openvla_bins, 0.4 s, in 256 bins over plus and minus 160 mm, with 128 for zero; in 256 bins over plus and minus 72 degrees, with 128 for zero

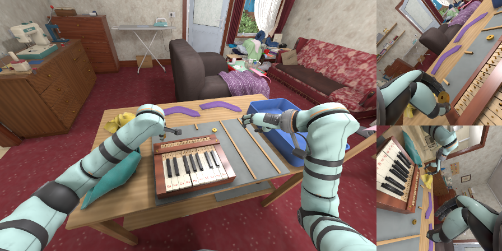R 223 7 485, -3 28 96, -88 -47 11, 31, tips 11 14 104, 17 58 105, 3 58 105. L -107 39 564, -3 70 72, 9 72 -69, 20, tips 12 -18 103, 18 -49 104, 3 -51 104. Base. Head -12 33. Camera 548, 4 -73 -69

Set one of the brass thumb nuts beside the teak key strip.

128 128 128 128 128 128 98 128 128 128 128 128 128 128 128 128 113 158 113 127 132 132 15 128 128 128 128 128 128 128 128 128 128 128 128 128 128
